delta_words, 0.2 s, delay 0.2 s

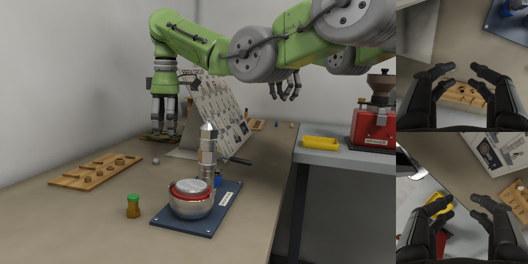R 318 117 1138, 0 100 0, -47 0 88, 31, tips 18 -23 146, 18 24 147, -18 24 147, -18 -24 147. L -80 178 791, 0 100 0, -5 0 -100, 27, tips 19 23 147, 18 -20 146, -18 -20 146, -18 21 146. Base. Camera 287, 1 22 97, 100 -3 0

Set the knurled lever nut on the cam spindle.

R right 0 open 1t500500500i500500500m500500500r500500500 L left 29 down 27 away 24 cw 9 tipleft 1 open 4t500501500i500497501m500497501r500503501 B500500500
